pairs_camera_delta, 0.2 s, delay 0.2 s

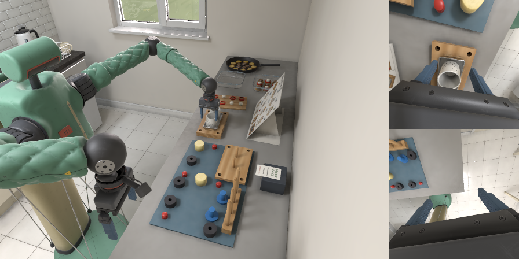R -182 217 698, 2 80 60, -21 59 -78, 110. L 86 -73 1615, 3 80 60, -94 -18 28, 77. Base. Camera 1900, -3 -80 -60

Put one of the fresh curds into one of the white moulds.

R: position x=+0 y=+1 z=-1 | L: position x=-37 y=+70 z=-63 rotation rx=-0.1 ry=-0.4 rz=+0.5 grip=-3
